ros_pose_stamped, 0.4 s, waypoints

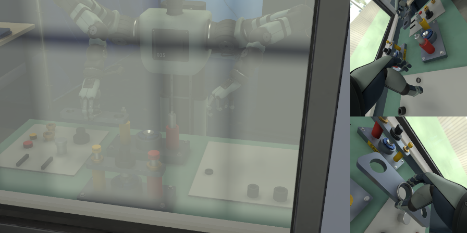R 528 -167 161, 1 0 -100, 100 -1 1, 48, tips 13 8 105, 20 69 105, 6 69 105, -8 36 47. L 452 246 172, 0 0 -100, -59 81 0, 56, tips 12 -5 105, 20 -73 105, 5 -73 105, -9 -34 55. Base. Camera 1944 450 844, -88 -21 -42, -23 97 -1
right_pose: {position: {x: 0.5278, y: -0.1673, z: 0.1611}, orientation: {x: 0.709, y: 0.705, z: 0.002, w: 0.003}}
right_gripper: {position: 0.0480}
right_thumb: {thumb_x: 0.0130, thumb_y: 0.0080, thumb_z: 0.1048}
right_index: {index_x: 0.0205, index_y: 0.0685, index_z: 0.1053}
right_middle: {middle_x: 0.0060, middle_y: 0.0687, middle_z: 0.1050}
right_ring: {ring_x: -0.0085, ring_y: 0.0358, ring_z: 0.0470}
left_pose: {position: {x: 0.4521, y: 0.2462, z: 0.1721}, orientation: {x: -0.308, y: 0.951, z: 0.000, w: 0.002}}
left_gripper: {position: 0.0560}
left_thumb: {thumb_x: 0.0123, thumb_y: -0.0047, thumb_z: 0.1047}
left_index: {index_x: 0.0200, index_y: -0.0731, index_z: 0.1053}
left_middle: {middle_x: 0.0049, middle_y: -0.0735, middle_z: 0.1055}
left_ring: {ring_x: -0.0085, ring_y: -0.0336, ring_z: 0.0550}
base: {forward: 0.0000, left: 0.0000, turn_left: 0.000}

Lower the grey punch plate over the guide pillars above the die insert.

right_pose: {position: {x: 0.4885, y: -0.0840, z: 0.1987}, orientation: {x: 0.706, y: 0.708, z: -0.001, w: -0.003}}
right_gripper: {position: 0.0334}
right_thumb: {thumb_x: 0.0160, thumb_y: 0.0400, thumb_z: 0.0968}
right_index: {index_x: 0.0189, index_y: 0.0514, index_z: 0.1023}
right_middle: {middle_x: 0.0052, middle_y: 0.0515, middle_z: 0.1001}
right_ring: {ring_x: -0.0085, ring_y: 0.0358, ring_z: 0.0469}
left_pose: {position: {x: 0.4514, y: 0.2470, z: 0.1722}, orientation: {x: -0.308, y: 0.951, z: 0.000, w: 0.002}}
left_gripper: {position: 0.0562}
left_thumb: {thumb_x: 0.0124, thumb_y: -0.0039, thumb_z: 0.1046}
left_index: {index_x: 0.0200, index_y: -0.0730, index_z: 0.1053}
left_middle: {middle_x: 0.0049, middle_y: -0.0737, middle_z: 0.1055}
left_ring: {ring_x: -0.0085, ring_y: -0.0335, ring_z: 0.0549}
base: {forward: 0.0000, left: -0.0001, turn_left: 0.000}
